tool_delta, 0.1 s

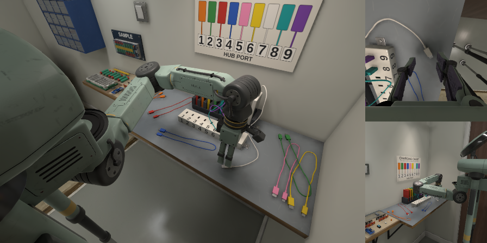R 136 470 355, 0 100 0, -53 0 -85, 49. Base. Camera 534, -3 66 75, 100 4 0

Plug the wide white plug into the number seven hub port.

R503500507500500487474 B500500500
